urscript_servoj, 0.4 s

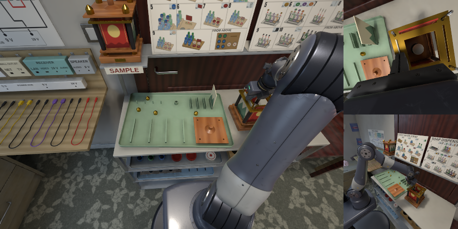R joints 35 31 84 15 50 -45, 508 -257 176, 34 1 -94, 3 -100 0, 2. Torso joints 492. Base. Camera 16 148 691, 62 -3 -78, -6 -100 0
servoj([0.6092, 0.5389, 1.4664, 0.2692, 0.8697, -0.7807])
rq_move(250)
set_torso([0.492])
set_base([0.000, 0.000, 0.0000])

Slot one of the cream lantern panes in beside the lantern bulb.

servoj([0.6086, 0.5409, 1.4646, 0.2687, 0.8699, -0.7799])
rq_move(223)
set_base([0.000, 0.000, 0.0001])
